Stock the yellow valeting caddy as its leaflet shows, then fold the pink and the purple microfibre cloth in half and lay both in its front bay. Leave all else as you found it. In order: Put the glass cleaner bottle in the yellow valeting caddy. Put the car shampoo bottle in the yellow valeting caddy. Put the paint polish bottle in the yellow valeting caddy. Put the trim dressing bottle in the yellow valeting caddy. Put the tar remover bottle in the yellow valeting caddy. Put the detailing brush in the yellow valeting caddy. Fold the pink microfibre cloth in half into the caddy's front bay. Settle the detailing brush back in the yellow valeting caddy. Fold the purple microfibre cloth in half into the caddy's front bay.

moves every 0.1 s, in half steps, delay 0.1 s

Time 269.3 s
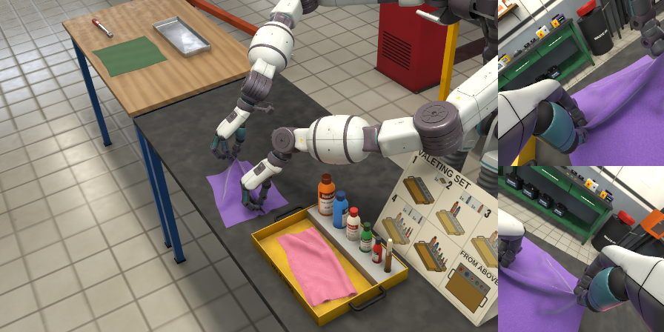C539 R463803636500600500409500459004t517557652i530569655m506594654e533711746 L481817590500600500591500541000t522449651i530430654m506431652e609734558

L508454491e503468478
L508440487e509464474
L509440489e509468474
L508446491t500493498i500506498e505470477
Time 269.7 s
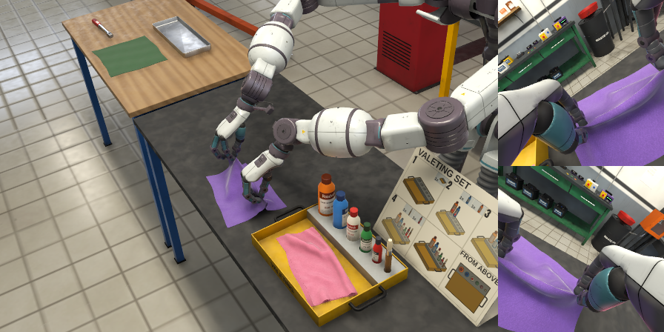C539 R463803636500600500409500459004t517557652i530569655m506594654e533711746 L483806588500600500591501541000t522449651i530430654m506432653e610727552

L506462494
L501480497
Li499507498
Lm500501500
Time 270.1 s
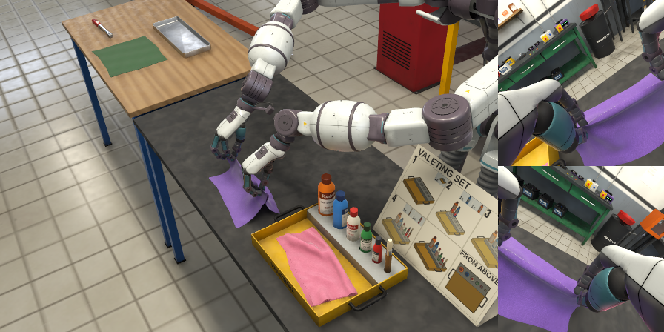C539 R463803636500600500409500459004t517557652i530569655m506594654e533711746 L484801588500600500591500541000t522449651i530430654m506432653e611724550

hold
hold
R501476502 L500476500t501492498
R501450502 L500452500
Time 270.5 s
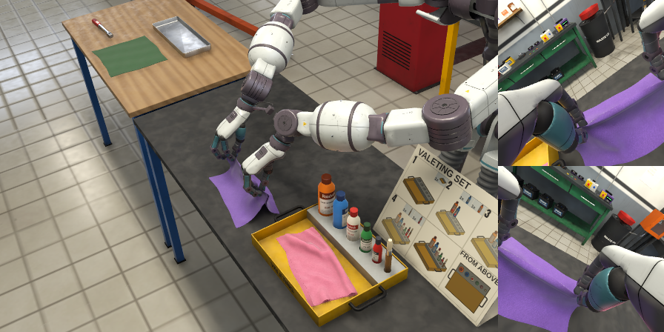C539 R463802636500600500409501459004t517557652i530569655m506593654e533710747 L484800588500600500591500541000t522449652i529430654m506433653e611723550

R503420495 L504422492i500508497m500501499
R510410486500498500500e501462508 L514412485e512450473
R523410467e496460495 L524408465e523444459
R532418448500498500500e492466482 L534418449500498500500e536450449
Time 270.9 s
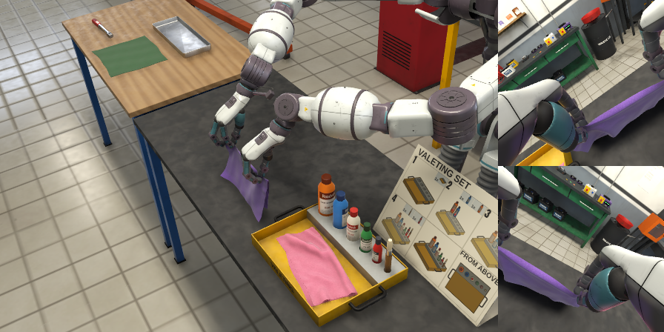C539 R465783633500600499409499459004t517557652i530569655m506593654e533703748 L486781584499600499591501541000t522448652i530430654m506433652e614713544

R541438432502496499500e487476466 L546436433502496499500e546464441
R545448423502496499500e485482454 L551450423501496497500e554472439
R549460415501496497500e484484444 L553462416501496497500e561478441
R552474412501496497500e484488436 L557474415501496496500e564484444
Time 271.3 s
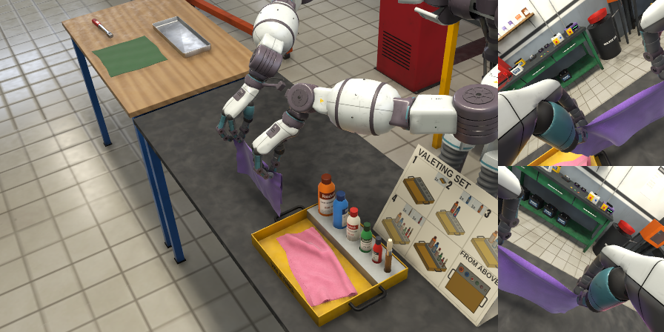C539 R477770614500600500410500456004t517557652i530569655m506593654e530699739 L499769567500600500590500544000t522448652i530430654m506433652e626707531

R554490413503496497500e484494430 L561488413503496495500e565490446
R554498412503496497500e485496425 L560496412503496495500e567494447
R553500410503496495500e488498422 L560500412503496495500e567496453
R553502410501496496500e492500421 L558502412503496495500e568496457
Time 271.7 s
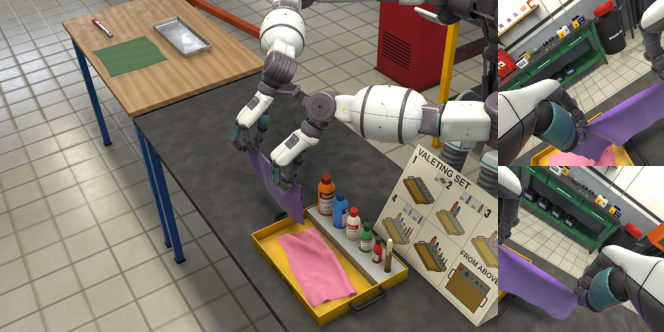C539 R489770595503600502412504453004t517557652i530569655m506593654e527698723 L512768548503600502588497547000t522448652i530430654m506433652e640706519

R556504411501496497500e493500420 L560504412501496496500e567496460
R559508414503496497500e495502418 L562506413501496496500e568500462
R561506415503498495500e499504418 L564506417503498495500e569500465
R562502417501498496500e504502419 L564502417503498495500e570496469
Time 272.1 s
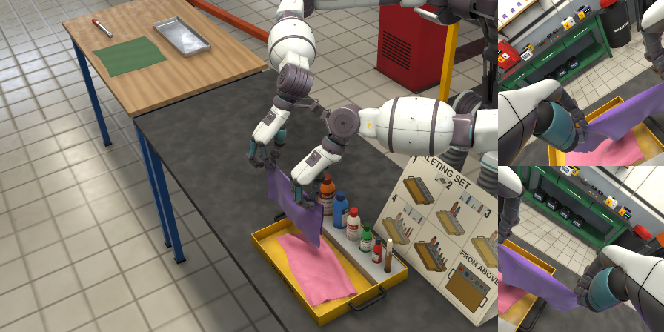C539 R502771576506600503413507451004t517557652i530569655m506593654e526698705 L526769530506600503587493548000t522448652i530430654m506433652e656705511

R567506420503498495500e506502420 L569506419503498495500e572498471
R571514425e508506420 L573512426503500495500e571502473
R572524435503500497500e509512430 L571524433502500493500e569506478
R566532450503500495500e510518440 L565534446504500492500e560508483
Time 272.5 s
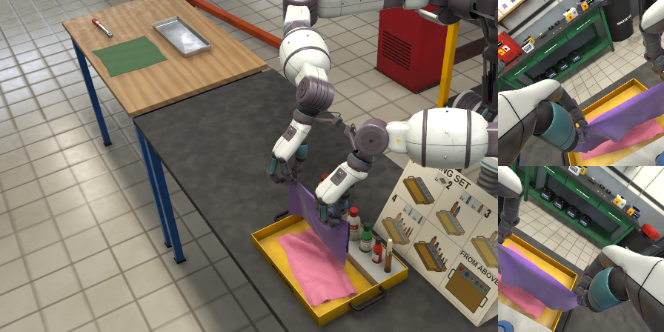C539 R516774562509599505413510451004t517557652i530569655m506593654e528699688 L540771516509599505587490549000t522448652i530430654m506433652e671705506

R548544472503500495500e507522462 L549544470
R528542489501500496500 L529540491503500497500
R512524498 L511522501501500497500
hold
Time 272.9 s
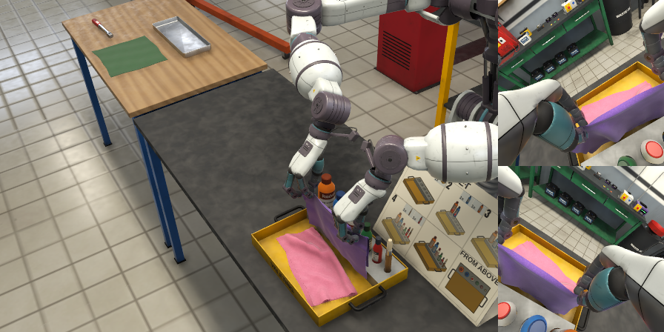C539 R523782558512599507414514451004t517557652i530569655m506593654e529704682 L547780512512599507587486548000t522448652i530430654m506433652e677708504

hold
hold
hold
hold
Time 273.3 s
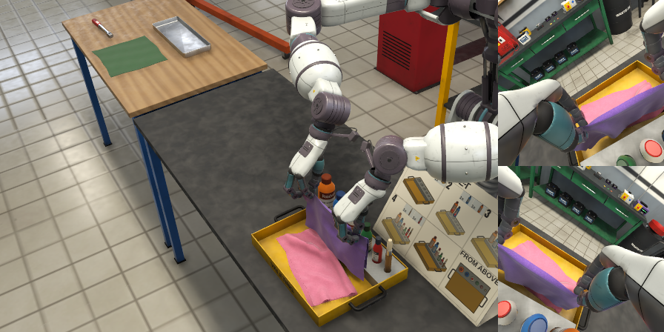C539 R523782558512599506414514451004t517557652i530569655m506593654e529704683 L548780512512599507586486548000t522448652i530430654m506433652e677708504

L499500498
R499500503
hold
hold
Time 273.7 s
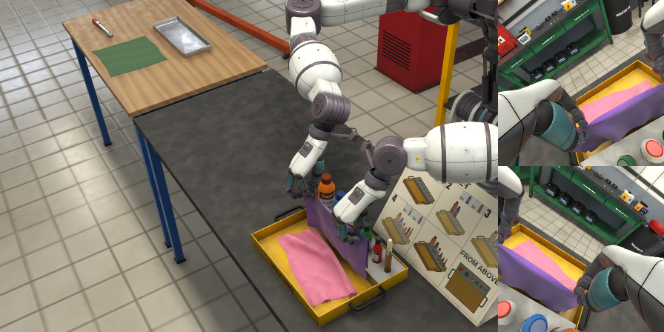C539 R523781559512599506414514451004t517557652i530569655m506593654e529704683 L547780512512599507586486548000t522448652i530430654m506433652e677708504

hold
hold
hold
hold
